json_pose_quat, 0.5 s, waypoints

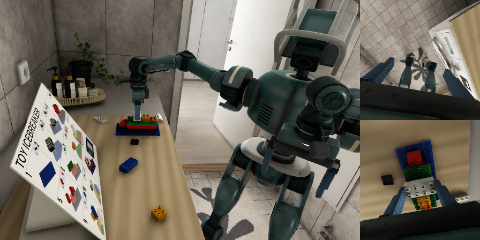R 241 -557 96, -1 1 -100, -73 -68 0, 62. L 438 79 222, 0 0 -100, 0 -100 0, 110. Base. Camera 957 57 562, -78 -43 -45, -53 84 12
{"right": {"position": [0.241, -0.557, 0.096], "rotation": [0.001, -0.918, 0.397, 0.005], "gripper": 0.062}, "left": {"position": [0.438, 0.079, 0.222], "rotation": [0.000, -1.000, 0.000, -0.001], "gripper": 0.110}, "base": [0.000, 0.000, 0.000]}

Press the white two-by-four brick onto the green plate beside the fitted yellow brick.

{"right": {"position": [0.238, -0.556, 0.092], "rotation": [0.001, -0.917, 0.398, 0.005], "gripper": 0.054}}
